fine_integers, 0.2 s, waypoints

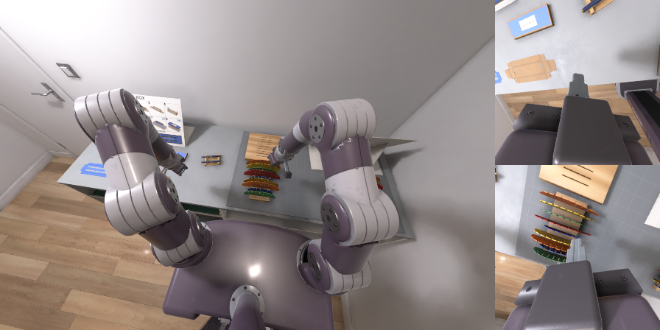R 467 -58 205, 29 10 -95, 49 -87 6, 0. L 368 387 197, 27 17 -95, -39 -88 -27, 0. Base. Camera 12 12 865, 54 8 -84, 15 -99 0
46709,-5770,20509,-29821,-7937,-4795,0,36823,38700,19701,-28184,6311,-3381,0,0,0,0

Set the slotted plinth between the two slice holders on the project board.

49955,-7253,18867,-29292,-10272,-6741,0,41374,34607,18547,-27241,7830,-4722,28,6,-4,-2
